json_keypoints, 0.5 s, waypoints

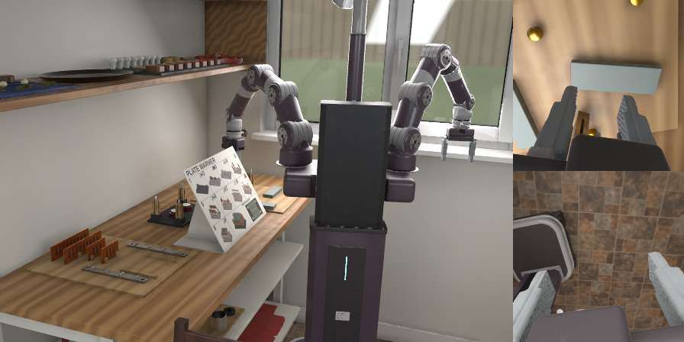R 304 -451 235, 0 0 -100, 0 -100 0, 94. L 413 463 136, -1 1 -100, 60 80 0, 42. Base. Camera -1830 148 717, 96 9 -26, 10 -99 2
{"right": {"points": [304.1, -451.0, 355.3, 303.8, -394.1, 235.3, 303.8, -508.1, 235.3]}, "left": {"points": [414.7, 461.5, 256.2, 431.7, 487.6, 136.3, 394.6, 438.3, 136.2]}, "base": [0.0, 0.0, 0.000]}

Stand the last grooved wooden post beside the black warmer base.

{"right": {"points": [304.0, -451.5, 355.1, 303.8, -394.4, 235.2, 303.8, -508.4, 235.1]}, "left": {"points": [490.7, 389.7, 240.6, 512.5, 411.6, 120.6, 468.6, 368.2, 120.6]}, "base": [-0.1, -0.2, 0.000]}
